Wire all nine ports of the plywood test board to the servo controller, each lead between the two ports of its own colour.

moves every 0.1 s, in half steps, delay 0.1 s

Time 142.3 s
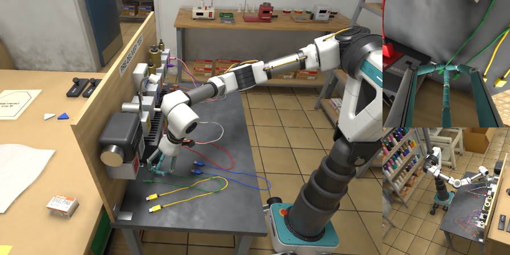C540 R469677397461592506485500401003t500488699i503503699m494505698e555611462

R588442520501496502500
R604442526501494502500t500509497i490493496m509494497
R614444530500494500500t500510497i489493495m510493496
R617442531502494499500t500512496i487492494m512492495e520490574
R617444531502494499500e520486568
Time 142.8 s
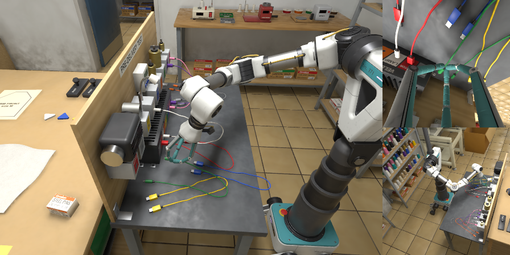C540 R488665402460591504488499401003t500489699i503503699m495504699e558610478

R617442531502494499500
R617444535502494499500
R613444541500494500500
R603450559500494500500t500510496i489492494m510493495
R590456578502494499500t500507498i493494497m506495497
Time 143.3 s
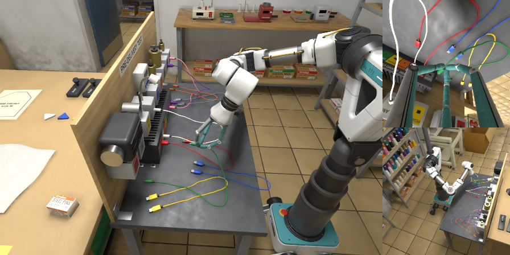C540 R514652410458591503493500400002t500489699i503503699m495504699e563607492

R570468600502494499500
R547480615
R523492624500496500500e599470622
R504502625501494502500i492494496e610466617
R480516621503494501500e608468603
